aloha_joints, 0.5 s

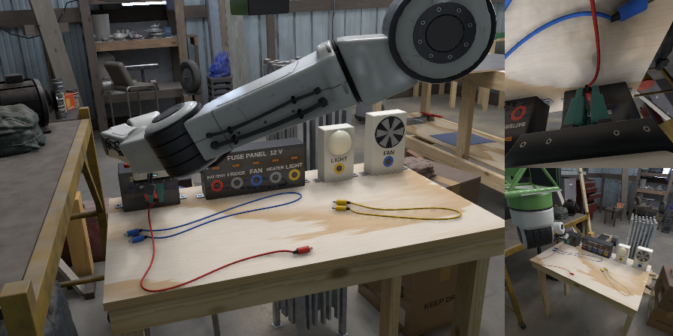R joints -65 66 83 52 -74 -52 15, 939 336 877, 49 1 -87, -1 100 0, 12. Torso joints 480. Base. Camera -174 362 1318, 91 -23 -33, -26 -96 -5
[-1.136, 1.149, 1.450, 0.907, -1.295, -0.902, 0.266, 0.13, 0.480, 0.000, 0.000, 0.000]

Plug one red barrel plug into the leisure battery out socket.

[-1.018, 1.153, 1.382, 0.700, -1.343, -0.884, 0.373, 0.00, 0.480, 0.000, 0.000, 0.000]
